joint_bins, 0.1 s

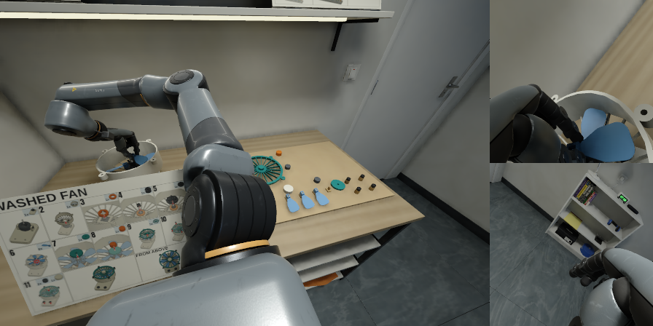R joints -66 102 83 144 84 -67 57, 435 -267 267, 0 0 -100, 100 1 0, 96, tips 17 -13 122, 29 106 123, 6 107 125, -18 107 121. L joints 148 111 42 71 -68 -87 -96, -228 682 177, 0 4 -100, -37 -93 -4, 0, tips 17 -34 124, 24 -57 126, 6 -45 65, -13 -42 58. Torso joints 587. Base. Head 76 40. Camera 70 83 552, 19 75 -64, 97 -24 0

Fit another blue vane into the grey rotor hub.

128 128 128 128 128 128 128 255 128 128 128 128 128 128 128 128 128 128 128 128 128 129 128 128 129 128 127 0 128 128 128 128 128 128 128 128 128 128 128 128 128 128 128 128 128 128
